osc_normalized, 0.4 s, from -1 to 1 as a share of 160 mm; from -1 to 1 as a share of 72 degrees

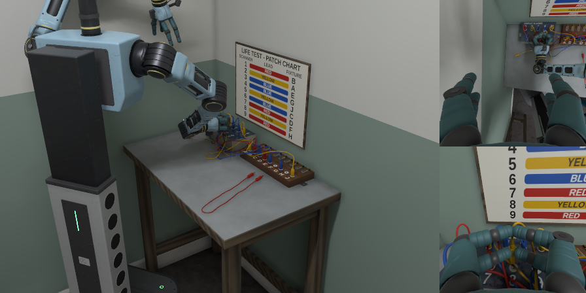R 580 -277 118, 85 -53 -4, -53 -85 0, 0, tips 19 -5 110, 19 5 110, -19 9 109, -19 -9 109. L 446 -61 500, 29 2 -96, -51 -84 -17, 112, tips 19 66 131, 19 -66 131, -19 -66 131, -19 66 131. Base. Camera -1132 -926 853, 84 34 -43, 37 -93 -2

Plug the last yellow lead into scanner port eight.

[0.012, -0.083, -0.008, 0.000, 0.000, 0.000, 1.00, 0.000, 0.000, 0.000, 0.000, 0.000, 0.000, 0.000, 0.000, 0.000, 0.000, 0.000, 0.000, 0.000, 0.000, 0.000, 0.000, 0.000, 0.000, -1.00, 0.000, 0.000, 0.000, 0.000, 0.000, 0.000, 0.000, 0.000, 0.000, 0.000, 0.000, 0.000, 0.000, 0.000, 0.000]
